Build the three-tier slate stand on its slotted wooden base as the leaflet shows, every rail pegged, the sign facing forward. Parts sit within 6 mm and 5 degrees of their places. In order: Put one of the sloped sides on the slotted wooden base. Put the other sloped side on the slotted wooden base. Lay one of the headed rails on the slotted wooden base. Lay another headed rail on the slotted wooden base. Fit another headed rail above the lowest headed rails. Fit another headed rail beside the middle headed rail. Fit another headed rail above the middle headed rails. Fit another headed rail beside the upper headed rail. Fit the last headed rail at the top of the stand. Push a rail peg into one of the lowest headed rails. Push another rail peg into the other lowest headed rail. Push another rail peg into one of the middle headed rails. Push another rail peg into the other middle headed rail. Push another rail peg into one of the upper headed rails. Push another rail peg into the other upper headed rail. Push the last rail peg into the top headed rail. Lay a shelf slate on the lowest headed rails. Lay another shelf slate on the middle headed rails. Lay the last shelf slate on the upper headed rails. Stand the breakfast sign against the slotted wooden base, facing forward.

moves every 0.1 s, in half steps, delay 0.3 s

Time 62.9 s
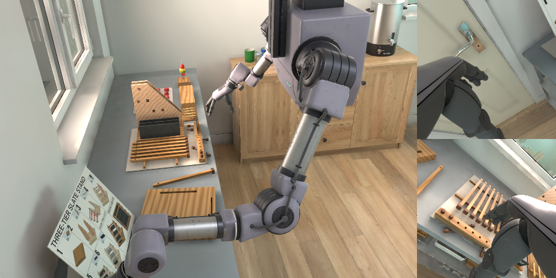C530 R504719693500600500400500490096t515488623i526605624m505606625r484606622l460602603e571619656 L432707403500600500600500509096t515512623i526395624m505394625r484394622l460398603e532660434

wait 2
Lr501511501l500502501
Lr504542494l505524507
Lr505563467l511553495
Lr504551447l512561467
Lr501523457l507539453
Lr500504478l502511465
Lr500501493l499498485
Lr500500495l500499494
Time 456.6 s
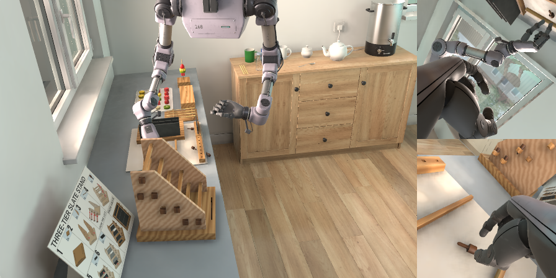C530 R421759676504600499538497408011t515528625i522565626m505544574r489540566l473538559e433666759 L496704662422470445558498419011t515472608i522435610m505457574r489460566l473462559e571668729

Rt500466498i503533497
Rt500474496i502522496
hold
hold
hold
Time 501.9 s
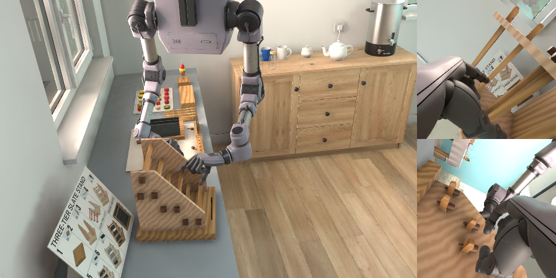C530 R447732607501504400596472500009t516529608i522564610m505543574r489540566l473538559e427670704 L472726567439572468574567509058t515502625i525401626m505456588r489460566l473463560e539677654

hold
R499480508 L520494514502504494500t500494501i500501500
R498456516 L540488530502508488500t500491501i499504500
R500432523 L560486551505512482500t500488501i499507500
R500412517 L572486564505514476500t500489499i499507499
R501408498 L570494574506514474500t500489494
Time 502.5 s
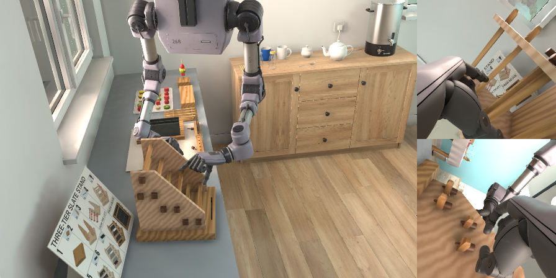C530 R447729608501504400596472500010t516529608i522564610m505543574r489540566l473538559e427669706 L474725569440574470576565508065t515509624i525400626m505456574r489460566l473463560e540676655

R503412482 L561502581506514474500t500489489i499505497
R502428479 L551514586505516476500t500490486i499507493
R501446487 L543522589505516476500t500490489i499509489
R500472496 L530522573505512481500t500490494i499509486
L517518551505508487500t500489498i499509490
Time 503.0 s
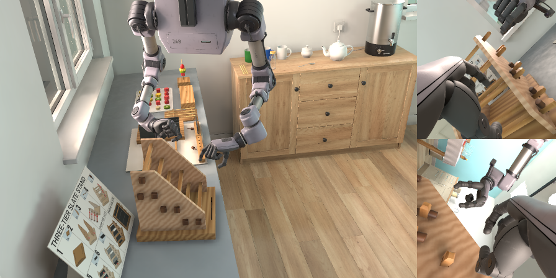C530 R447709609501505400596472500010t516529608i522564610m505543574r489540566l473538559e426660720 L490723586453586479587549501043t515491619i524410625m505456574r489460566l473463560e553671668

L508510524t500494500i499510495
L503504510t500496500i499510499
hold
Li499505500
Li500504500
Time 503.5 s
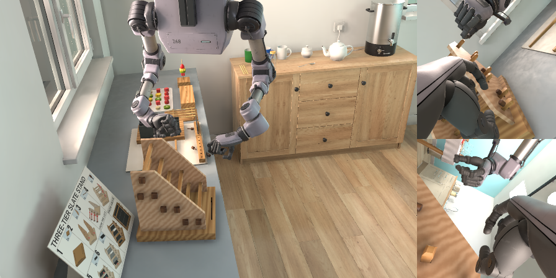C530 R447702608501504400596472500010t516529608i522564610m505543574r489540566l473538559e426658722 L498728603464592486593535494019t515476608i523427610m505456574r489460566l473463560e554665679

Lt500499500
Lt500498500 B497498497
Lt500501500i500501500 B492494490
R499500502 Lt501498499i500504499m500500498r500500498l500500498 B486489482
Lt500499500i500499500m500501500r500500501l500499500 B480484474
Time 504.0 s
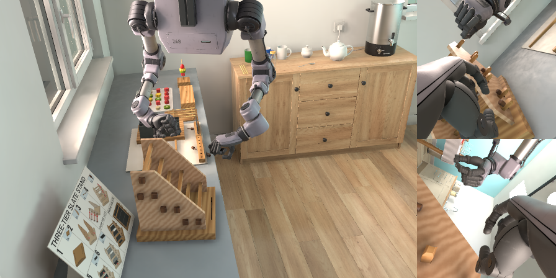C530 R447702607501504400596472500010t516529608i522564610m505543574r489540566l473538559e426658722 L498728603464592486593535494014t515474608i523435610m505456574r489460566l473463560e554665679

Li500501499m500501500r500499500l500499500 B474480467
Lt499499500i500498500m500500501r500500501l500500501 B468476460
Lt500499500 B464473454
Li500499501 B459469448
B455466443
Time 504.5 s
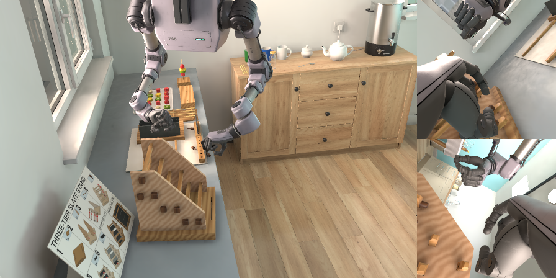C530 R438702622492504400596472491010t516529608i522564610m505543574r489540566l473538559e427658735 L488728613463592490592535486011t516473608i522437609m505457574r489460566l473462559e551665683

B450464438
B446462433
B445461431
B443459428
B442458427
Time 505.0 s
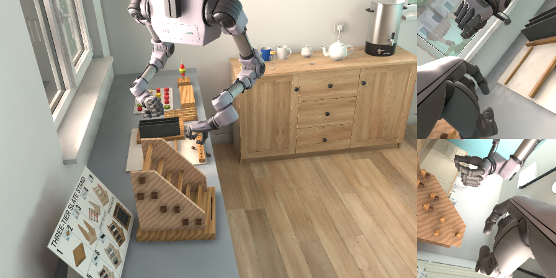C530 R421702661472504404592472472010t516529608i522564610m505543574r489540566l473538559e433658772 L468728641462592498588535467011t516472608i522435610m505457574r489460566l473462560e545665696

B440457426
B440457426
B441458427
L501500498 B442459428
B445461432
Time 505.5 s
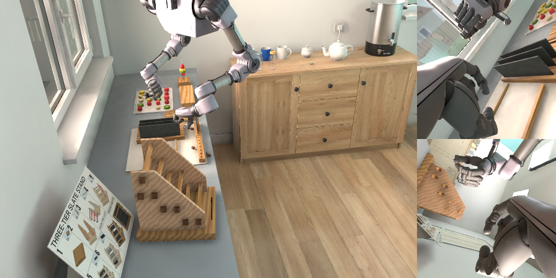C530 R412702714447504415581472448010t516529608i522564610m505543574r489540566l473538559e453658817 L452728682462592508576535445011t516472608i522436610m505457574r489460566l473462560e541665714

B447462434
B451464438
B454467442
B459470449
B464473454
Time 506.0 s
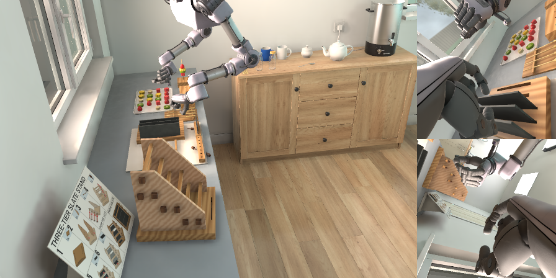C530 R417702765427504431565472429010t516529608i522564610m505543574r489540566l473538559e484658855 L448728725466592517559535428011t516472608i522436610m505457574r489460566l473462560e542666733

B470477462
B475481468
B481485476
B488490483
B494495491
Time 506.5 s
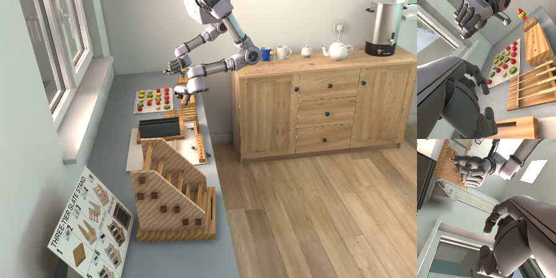C530 R428702798417504445552472419010t516529608i522564610m505543574r489540566l473538559e511658876 L452728753469592523546535418011t516472608i522436610m505457574r489460566l473462560e546665746

hold
hold
hold
hold
hold
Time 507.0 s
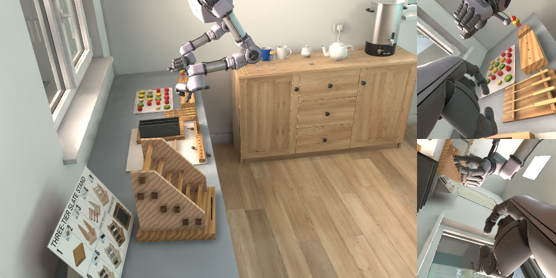C530 R432702806414504449548472417010t516529608i522564610m505543574r489540566l473538559e520658881 L453728759470592524542535417011t516472608i522436610m505457574r489460566l473462560e547665749

R497498497506498511500 L502520488493504495500
R492496493512496524500 L506544474487510489500
R488494491514494531500 L507564464481516482500
R488492491515494534500 L510574457478518479500
R488492493517494534500 L510578457476520478500
R488494491517494534500 L511578455476520478500
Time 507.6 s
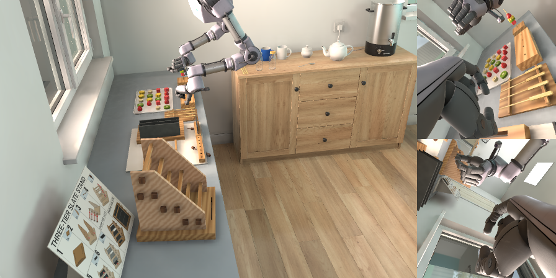C530 R431702805415500448551480417010t516529608i522564610m505543574r489540566l473538559e519658881 L454733757474594521541530414011t516472608i522436610m505457574r489460566l473462560e545667748

R488494491517494534500 L508564462479516483500
R488492491517494534500 L506548472483512487500
R490492494515492534500 L505526487490506492500
R490494494517492534500
R490494494517494534500
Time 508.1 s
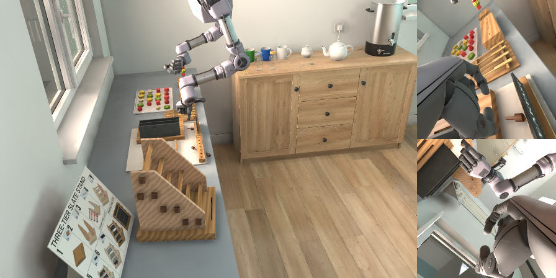C530 R428699803421481441558510419010t516529608i522564610m505543574r489540566l473538559e516661879 L457753745494600504529506404011t516472608i522436610m505457574r489460566l473462560e531673747

R490494492515494534500
R490494494515494534500
R488494493515494534500
R490494494515494534500
R490494494514492535500
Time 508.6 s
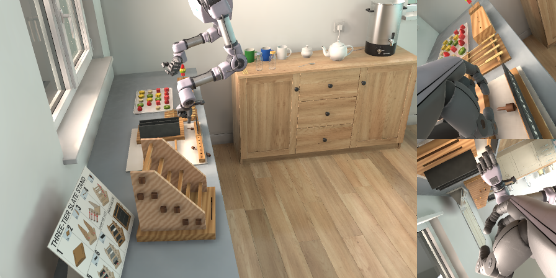C530 R426697800433467433555539426010t516529608i522564610m505543574r489540566l473538559e513663878 L458756743498600500526501403011t516472608i522436610m505457574r489460566l473462560e528674747

R489496496515492534500
R488496498517492534500
R491496496517492534500
R489496496515492534500
R489496496514492535500
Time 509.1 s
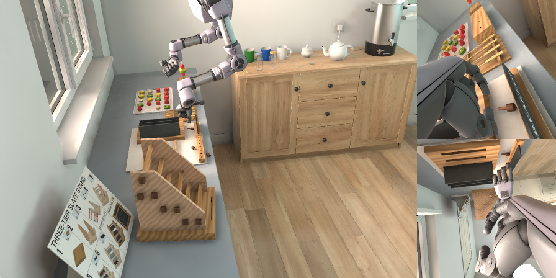C530 R423695799450458424543564437010t516529608i522564610m505543574r489540566l473538559e510666876 L458756743498600500526501403011t516472608i522436610m505457574r489460566l473462560e528674747

R488496498515492534500
R488496498515492534500
R487496499515492534500
R489498500515492534500
R489498500515492534500
